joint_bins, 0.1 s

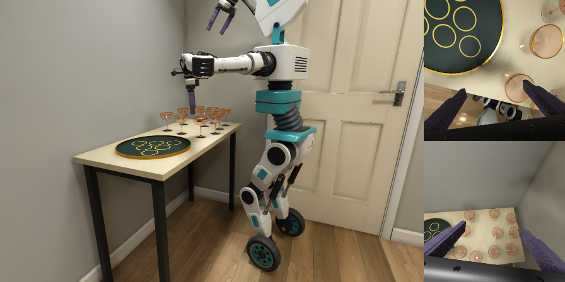R joints 145 -5 -81 51 -77 103 -123, 458 59 1384, 59 7 -80, 7 -100 -4, 128. L joints 66 80 -59 118 95 -94 81, 373 353 941, 2 -11 -99, 68 -72 10, 128. Torso joints 345. Base. Camera -517 1230 1114, 63 -73 -28, -76 -65 0

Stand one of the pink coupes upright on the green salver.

128 128 128 129 128 128 128 255 141 121 114 133 123 128 138 255 128 128 128 128
